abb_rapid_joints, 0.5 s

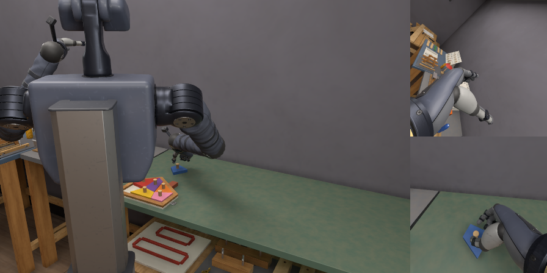R joints 46 23 -58 59 7 -50 108, 731 -209 863, 40 32 -86, 66 -75 3, 21, tips 15 22 124, 15 72 125, 6 44 74, -10 40 66, -21 39 59. L joints 59 29 -21 129 9 -89 123, 573 187 1445, 82 -57 2, -57 -82 -2, 96, tips 15 12 123, 21 -106 124, 4 -106 125, -13 -107 122, -28 -104 102. Torso joints 798. Base. Camera -853 -199 1515, 94 -9 -32, -9 -100 1
T_ROB_R: MoveAbsJ [46.2,22.5,-57.8,59.4,6.7,-49.6,108.1], vmax, fine, tool0;
T_ROB_R: g_MoveTo 20.6;
T_ROB_R: Set_thumb [15.1,22.2,124.2];
T_ROB_R: Set_index [15.2,71.9,125.4];
T_ROB_R: Set_middle [5.9,43.6,73.7];
T_ROB_R: Set_ring [-10.0,40.2,66.0];
T_ROB_R: Set_little [-21.0,38.6,59.1];
T_ROB_L: MoveAbsJ [59.2,29.1,-21.2,129.2,8.9,-89.3,122.9], vmax, fine, tool0;
T_ROB_L: g_MoveTo 96.0;
T_ROB_L: Set_thumb [15.0,12.0,123.1];
T_ROB_L: Set_index [21.1,-105.6,124.2];
T_ROB_L: Set_middle [4.0,-106.2,125.3];
T_ROB_L: Set_ring [-12.6,-106.9,121.5];
T_ROB_L: Set_little [-28.2,-104.4,102.2];
Set_torso [798.0];
Set_base [0.0,0.0,0.0];

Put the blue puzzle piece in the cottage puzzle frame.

T_ROB_R: MoveAbsJ [45.5,21.7,-57.8,57.8,5.3,-48.3,109.0], vmax, fine, tool0;
T_ROB_R: g_MoveTo 14.1;
T_ROB_R: Set_thumb [15.1,26.1,124.2];
T_ROB_R: Set_index [15.2,66.9,125.4];
T_ROB_R: Set_middle [5.8,43.0,74.2];
T_ROB_R: Set_ring [-10.1,40.2,65.8];
T_ROB_R: Set_little [-20.6,38.7,59.1];
Set_base [0.1,-0.1,0.0];
